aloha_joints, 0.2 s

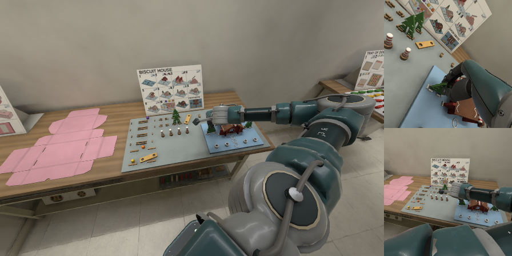R joints 93 99 -118 122 30 -60 76, 393 -469 94, -2 -15 -99, 84 -54 7, 2, tips 15 36 124, 24 53 126, 6 53 125, -10 42 58, -22 41 53. Torso joints 714. Base. Head -43 49. Camera 108 -59 632, 48 -45 -75, -68 -73 0
[1.627, 1.729, -2.066, 2.132, 0.527, -1.054, 1.332, 0.02, 0.015, 0.036, 0.124, 0.024, 0.053, 0.126, 0.006, 0.053, 0.125, -0.010, 0.042, 0.058, -0.022, 0.041, 0.053, 0.714, 0.000, 0.000, 0.000, -0.750, 0.849]

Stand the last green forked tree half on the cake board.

[1.620, 1.717, -2.075, 2.127, 0.513, -1.050, 1.353, 0.00, 0.016, 0.043, 0.122, 0.023, 0.050, 0.125, 0.006, 0.050, 0.123, -0.010, 0.041, 0.059, -0.021, 0.040, 0.054, 0.714, 0.000, 0.000, 0.000, -0.748, 0.849]
